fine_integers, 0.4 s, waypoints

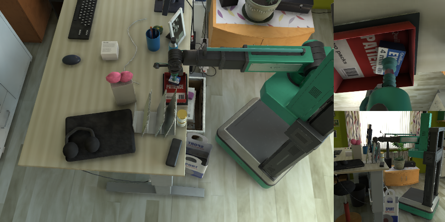R 478 491 987, 0 0 -100, 81 -59 0, 0. Camera -121 1051 2346, 32 -27 -91, -66 -75 -1
47811,49068,98737,28017,14170,43,0

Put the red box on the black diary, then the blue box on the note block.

48036,49175,103482,27998,14149,22,0
